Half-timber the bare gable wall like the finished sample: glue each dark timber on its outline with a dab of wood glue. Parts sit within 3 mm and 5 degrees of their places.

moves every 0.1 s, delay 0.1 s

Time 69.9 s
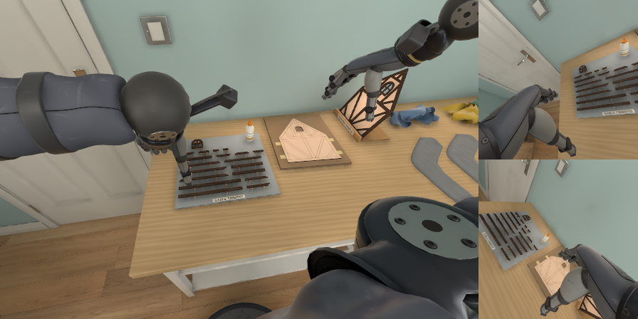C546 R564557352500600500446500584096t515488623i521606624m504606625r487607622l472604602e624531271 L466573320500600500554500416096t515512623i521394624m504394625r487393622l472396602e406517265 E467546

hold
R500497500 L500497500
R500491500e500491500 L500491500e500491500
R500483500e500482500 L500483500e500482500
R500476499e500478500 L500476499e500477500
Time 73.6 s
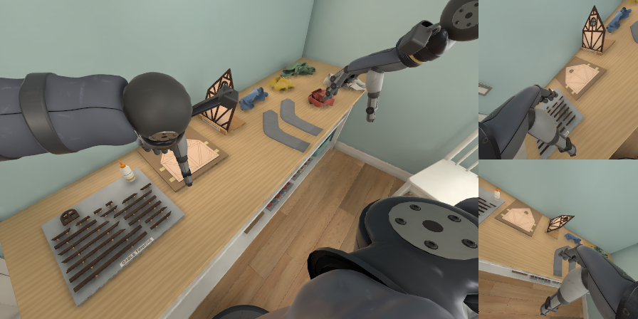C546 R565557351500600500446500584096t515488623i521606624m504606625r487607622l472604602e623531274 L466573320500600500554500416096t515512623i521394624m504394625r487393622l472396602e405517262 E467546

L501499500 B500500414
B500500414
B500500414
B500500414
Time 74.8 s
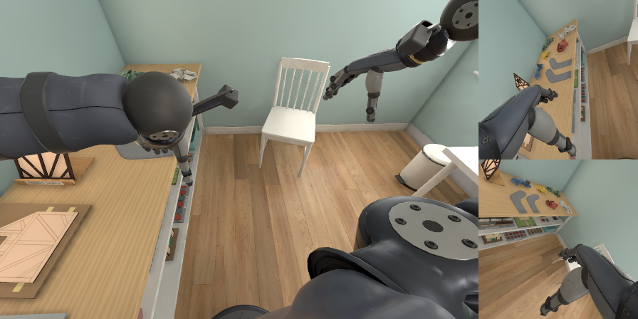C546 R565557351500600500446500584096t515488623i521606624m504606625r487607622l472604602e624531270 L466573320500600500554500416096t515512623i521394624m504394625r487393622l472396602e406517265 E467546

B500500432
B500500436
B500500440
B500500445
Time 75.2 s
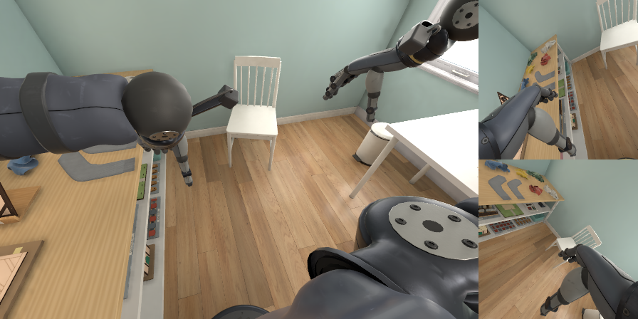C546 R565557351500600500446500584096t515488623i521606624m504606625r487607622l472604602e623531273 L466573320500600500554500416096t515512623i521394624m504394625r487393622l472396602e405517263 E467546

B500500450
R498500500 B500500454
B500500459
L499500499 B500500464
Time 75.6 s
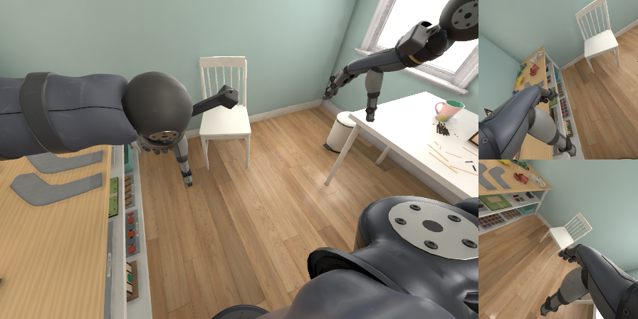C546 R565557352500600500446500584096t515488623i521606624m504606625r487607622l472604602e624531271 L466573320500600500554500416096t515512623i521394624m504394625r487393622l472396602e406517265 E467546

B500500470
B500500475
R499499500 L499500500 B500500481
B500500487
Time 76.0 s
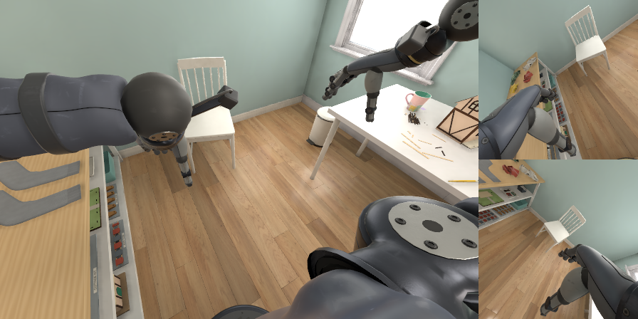C546 R565557352500600500446500584096t515488623i521606624m504606625r487607622l472604602e624531271 L466573320500600500554500416096t515512623i521394624m504394625r487393622l472396602e406517265 E467546

L499500500 B500500493
R499500500 B502500497
B508500500
B518500501
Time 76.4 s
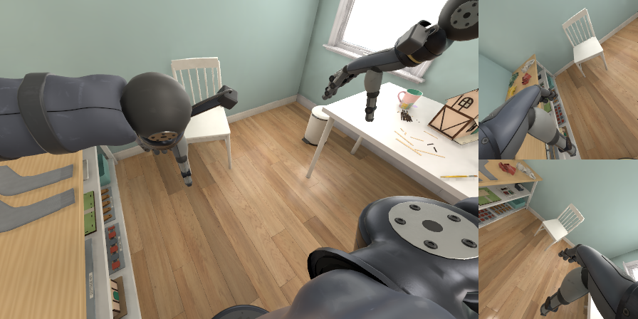C546 R564557352500600500446500584096t515488623i521606624m504606625r487607622l472604602e624531272 L466573320500600500554500416096t515512623i521394624m504394625r487393622l472396602e406517266 E467546

L498501502 B529500501
B540500501
B549500501
B555500500
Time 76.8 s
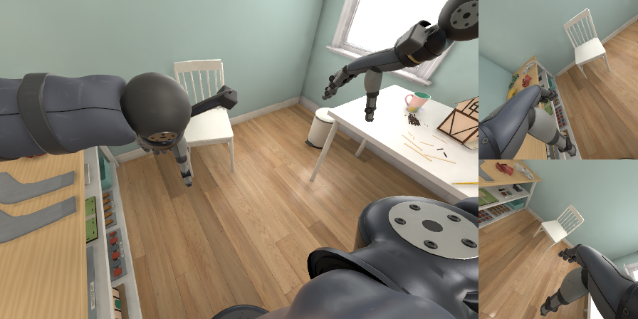C546 R564557352500600500446500584096t515488623i521606624m504606625r487607622l472604602e624531271 L466573320500600500554500416096t515512623i521394624m504394625r487393622l472396602e406517265 E467546

B561500500
B565500500
B567500501
B567500501
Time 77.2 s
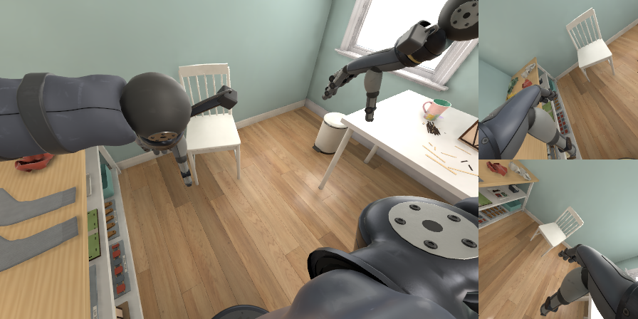C546 R564557352500600500446500584096t515488623i521606624m504606625r487607622l472604602e626531268 L466573320500600500554500416096t515512623i521394624m504394625r487393622l472396602e408517262 E467546

B565500500
B562500500
B556500500
B549500501
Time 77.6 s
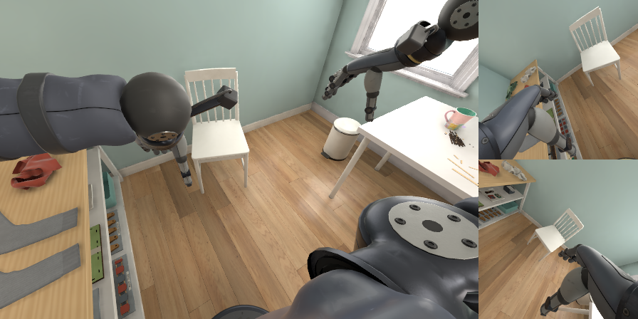C546 R565557352500600500446500584096t515488623i521606624m504606625r487607622l472604602e625531270 L466573320500600500554500416096t515512623i521394624m504394625r487393622l472396602e406517264 E467546

B541500500
B532500500
B521500500
B510500500
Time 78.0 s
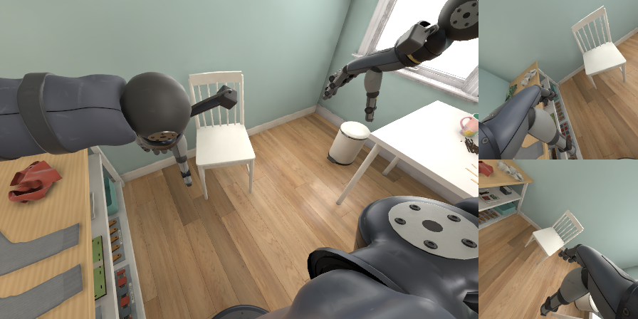C546 R565557351500600500446500584096t515488623i521606624m504606625r487607622l472604602e625531269 L466574320500600500554500416096t515512623i521394624m504394625r487393622l472396602e407517263 E467546

B502500504
B500500513
B500500525
R497500501 B500500537
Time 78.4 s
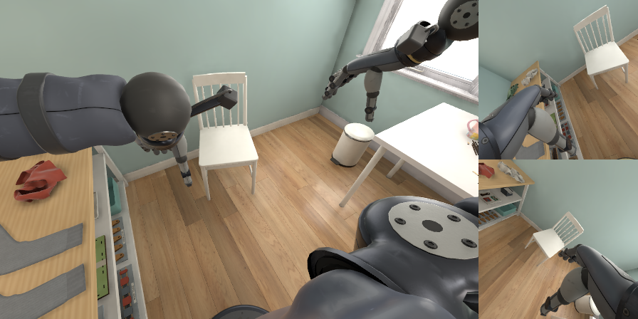C546 R564557352500600500446500584096t515488623i521606624m504606625r487607622l472604602e623531272 L466573320500600500554500416096t515512623i521394624m504394625r487393622l472396602e405517265 E467546

L496501502 B500500548
R497500501 B500500557
B500500564
L500499498 B500500570
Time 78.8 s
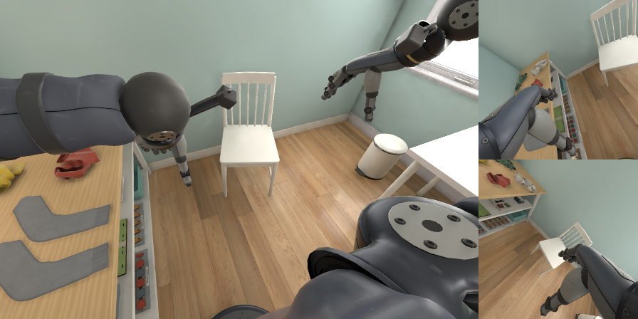C546 R564557352500600500446500584096t515488623i521606624m504606625r487607622l472604602e624531271 L466573320500600500554500416096t515512623i521394624m504394625r487393622l472396602e406517264 E467546

B500500575
L499500500 B500500578
R498500500 B500500578
B500500577
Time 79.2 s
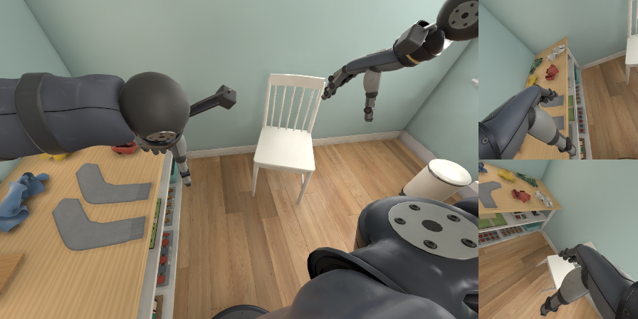C546 R564557352500600500446500584096t515488623i521606624m504606625r487607622l472604602e624531271 L465573320500600500554500416096t515512623i521394624m504394625r487393622l472396602e406517264 E467546

R500499499 L500500499 B500500574
B500500570
B500500563
B500500554
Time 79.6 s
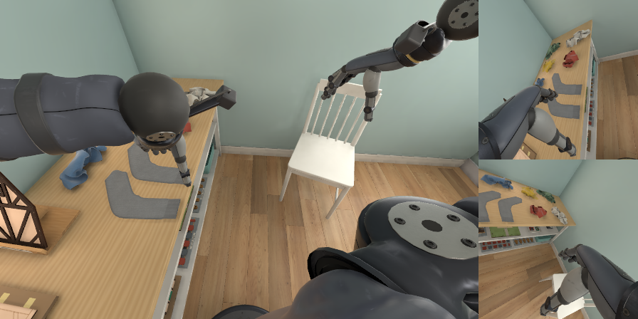C546 R564557352500600500446500584096t515488623i521606624m504606625r487607622l472604602e626531269 L465573320500600500554500416096t515512623i521394624m504394625r487393622l472396602e407517267 E467546

B500500544
R501500499 B500500534
R502500499 B500500523
L502500500 B500500511
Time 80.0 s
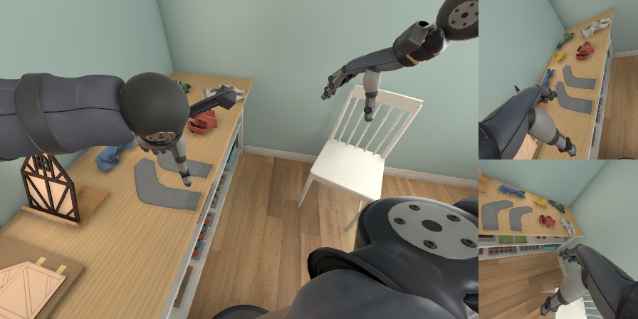C546 R564557352500600500446500584096t515488623i521606624m504606625r487607622l472604602e625531271 L465573320500600500554500416096t515512623i521394624m504394625r487393622l472396602e406517265 E467546

R502500499
hold
hold
hold
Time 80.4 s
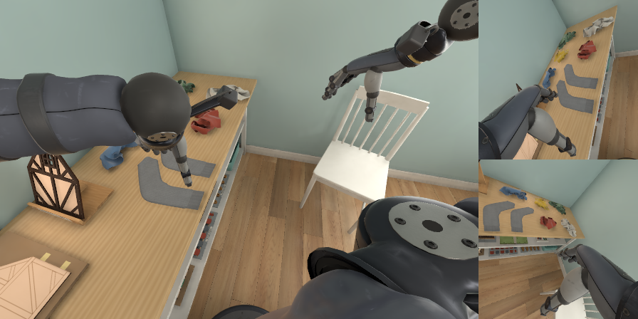C546 R564557352500600500446500584096t515488623i521606624m504606625r487607622l472604602e624531271 L466573320500600500554500416096t515512623i521394624m504394625r487393622l472396602e406517265 E467546

hold
E503500
E518501
E543502
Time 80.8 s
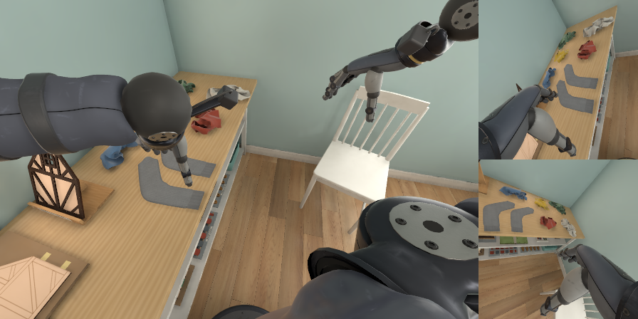C546 R567557350500600500447500585096t515488623i521606624m504606625r487607622l472604602e625531268 L467573321500600500553500415096t515512623i521394624m504394625r487393622l472396602e407517267 E468547

E574503
E605504
E630505
E649506
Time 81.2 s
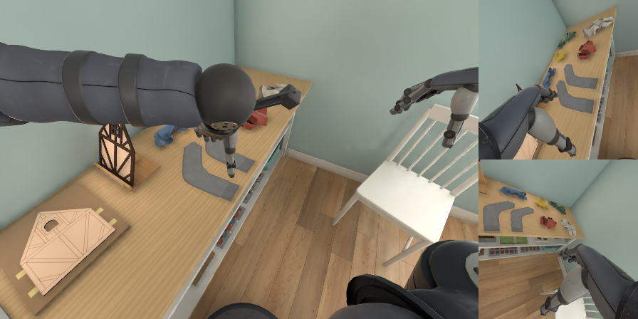C547 R608557316500600500484500599096t515488623i521606624m504606625r487607622l472604602e631531218 L505573326500600500516500401096t515512623i521394624m504394625r487393622l472396602e429517299 E490547

E659506
E660506
E652506
E636506
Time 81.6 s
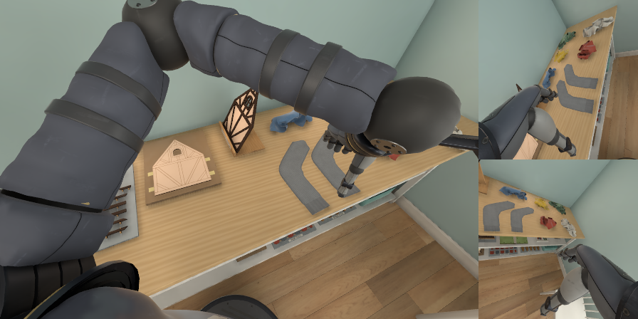C549 R639556228500600500550500587096t515488623i521606624m504606625r487607622l472604602e595530137 L566572301500600500450500413096t515512623i521394624m504394625r487393622l472396602e489516329 E530549

E612505
E582503
E548502
hold
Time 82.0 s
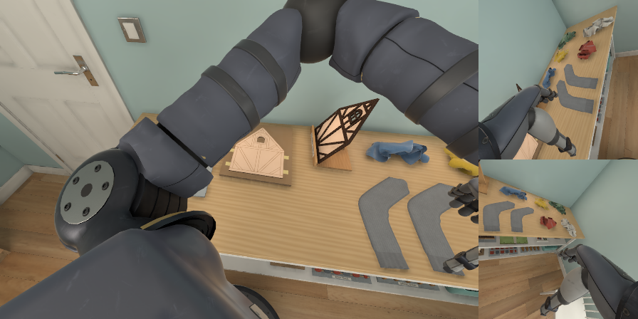C550 R627556172500600500580500560096t515488623i521606624m504606625r487607622l472604602e550530107 L589572269500600500420500440096t515512623i521394624m504394625r487393622l472396602e530516325 E553550

hold
hold
hold
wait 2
L497490503t500496501i500504501m500504500r500504500l500503502
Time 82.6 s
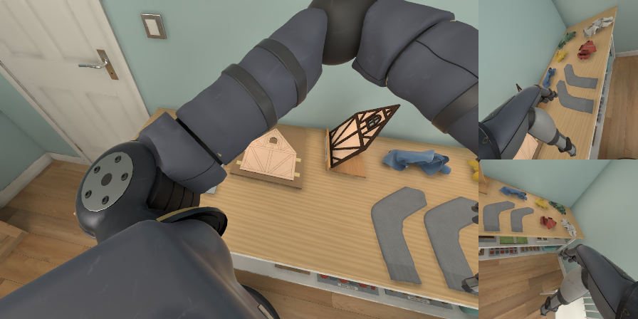C550 R625556169500600500582500557096t515488623i521606624m504606625r487607622l472604602e547530106 L590572266500600500418500443096t515512623i521394624m504394625r487393622l472396602e533516324 E555550

L495479504t500489501i500512501m500512500r500512500l500509505
L493470501496502500500i500513501m500512500r500512500
L493466494491505501500t500487500i500511500m500512500r500512500l501509504
L499462480483510501500t500488500i500511500m500512500r500512500l501510503
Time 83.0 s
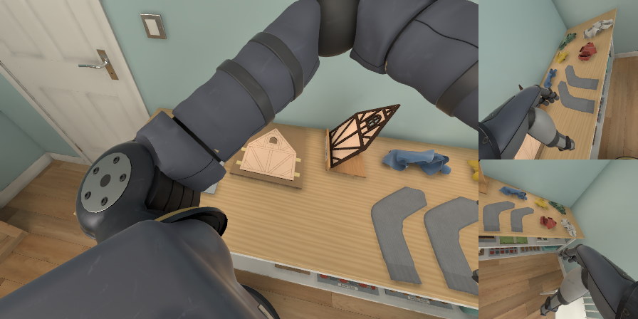C550 R625556169500600500582500557096t515488623i521606624m504606625r487607622l472604602e547530106 L588562266500600496417498444080t515501624i521407626m504405625r487405622l472404607e528513327 E555550

L507460469476513500500t500496500i500502500m500501500r500507500l501506502
L511461472470514498500t501483500i500509500m500505500r500506500l500506501e497517513
L512464484468513496500t500499500i500499500m500501500r500503500
L512468505467510493500t500485499i500507500m500506500
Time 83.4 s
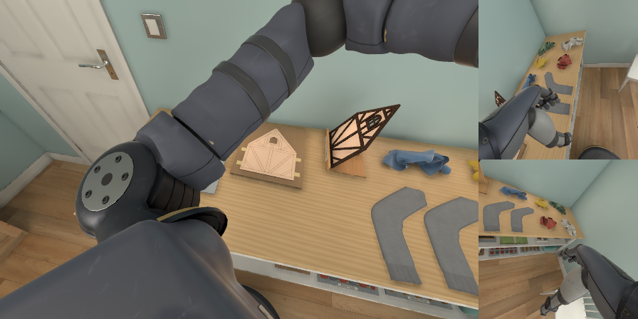C550 R625556169500600500582500557096t515488623i521606624m504606625r487607622l472604602e547530106 L591543253497589455407480468056t516486625i521417626m504413625r488415622l473414609e527519333 E555550

L512474525466507491500t499503500i500501500m500503500
L512482545467503489500t500492499i500505499
L512490559470499488500t500506500i500499500m500501500
L508498565475496488500t500505500
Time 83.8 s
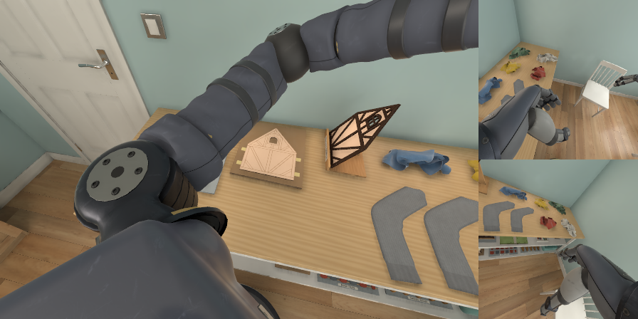C550 R625555169500600500582500557096t515488623i521606624m504606625r487607622l472604602e547530106 L596534265503563422403483482050t515483624i521420625m504416625r488416622l473414609e516542347 E555550

L505504566479494490500
L501507565483492491500e459539516
L499510564485491492500e460532512
L496513563487491493500
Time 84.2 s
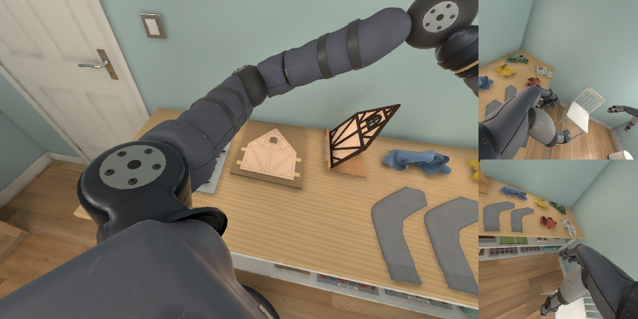C550 R625556169500600500582500557096t515488623i521606624m504606625r487607622l472604602e547530106 L599535297521533408403493475057t515489624i521418626m504417625r488416622l473414609e498560355 E555550

L493515563489490493500
L490516562490489494500
L487518560491488495500
L485520559492488496500
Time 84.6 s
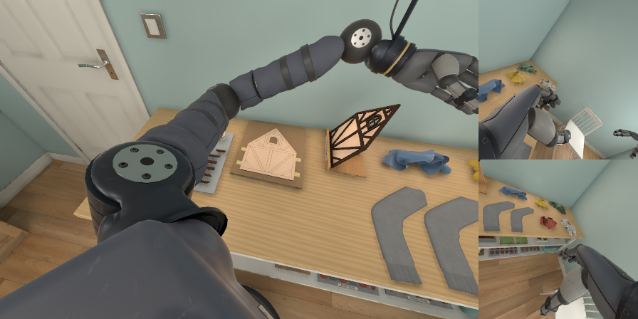C550 R625555169500600500582500557096t515488623i521606624m504606625r487607622l472604602e547530106 L596540320536518408407496463057t515489624i521418626m504417625r488416622l473414609e483571356 E555550

L482521558493488496500e466515498
L479522556494488496500e465512497
L476523554494487497500
L474525553495487498500
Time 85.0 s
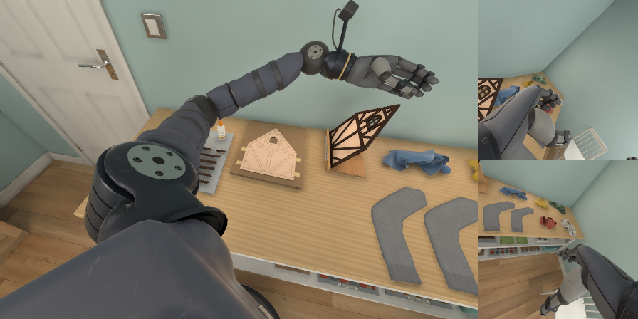C550 R625556169500600500582500557096t515488623i521606624m504606625r487607622l472604602e547530106 L588549346553506416416497446057t515489624i521418626m504417625r488416622l473414609e468577355 E555550

L471525551496487498500
L468526548497486499500
L465527546497486500500
L463527544497486500500
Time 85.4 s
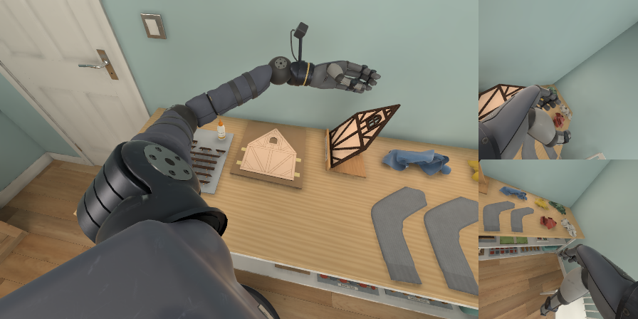C550 R625556169500600500582500557096t515488623i521606624m504606625r487607622l472604602e547530106 L576560369570501428429495430057t515489624i521418626m504417625r488416622l473414609e454581351 E555550

L461528541498486501500e468503489
L458529538499487501500e468501488
L456529536500487502500e470502486
L454529533500486503500e471504484
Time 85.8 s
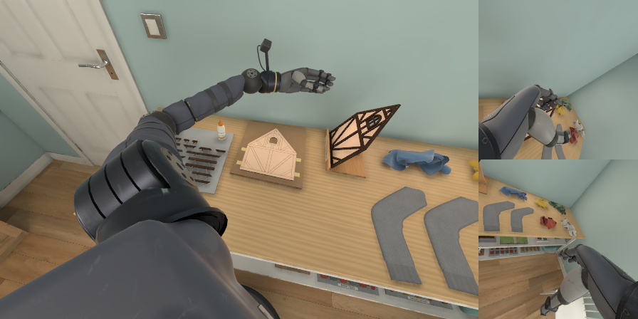C550 R625556169500600500582500557096t515488623i521606624m504606625r487607622l472604602e547530106 L559573387583500444444492417057t515489624i521418626m504417625r488416622l473414609e440582346 E555550

L453529530500486503500e472505483
L451530527500487503500e474506481
L450530525501487503500e476507480
L449530522501487504500e477508478
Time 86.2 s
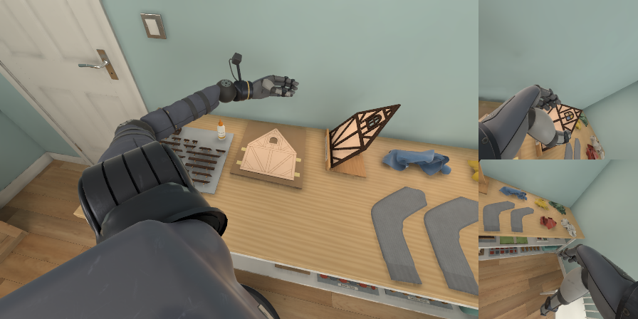C550 R625556169500600500582500557096t515488623i521606624m504606625r487607622l472604602e547530106 L538585401593505463463491407057t515489624i521418626m504417625r488416622l473414609e428584337 E555550

L448530519501487505500e478508477
L446530516502487505500e480509475
L445530514502488506500
L445530511502488506500
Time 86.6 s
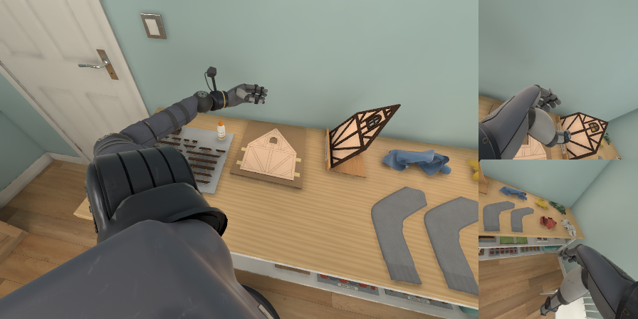C550 R625556169500600500582500557096t515488623i521606624m504606625r487607622l472604602e547530106 L512600411598514484485491402057t515489624i521418626m504417625r488416622l473414609e419588327 E555550

L445530509502488506500
L444530506502488507500
L444529503503488507500
L445529500503488508500e488507472
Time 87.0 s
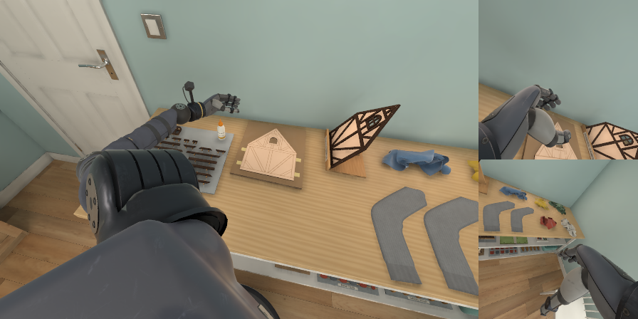C550 R625556169500600500582500557096t515488623i521606624m504606625r487607622l472604602e547530106 L491612414597523500502494400057t515489624i521418626m504417625r488416622l473414609e413592315 E555550

L447530498503489508500e490506474
L455529498502490507500e496510478
L466528499502492505500e503514484
L484525502501496503500
